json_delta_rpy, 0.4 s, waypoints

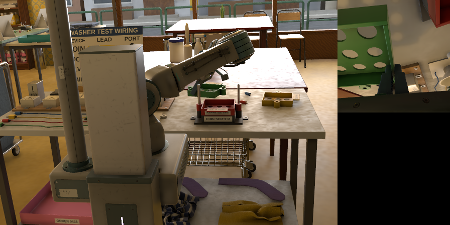R 670 -105 78, 18 51 -84, -94 34 1, 3. Camera -1064 -281 560, 94 16 -31, 15 -99 -6

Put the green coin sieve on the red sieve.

{"arm": {"position": {"x": 15.6, "y": -2.8, "z": 40.0}, "rotation": {"roll": 0.0, "pitch": 0.1, "yaw": -29.5}, "grip": 0.00}}
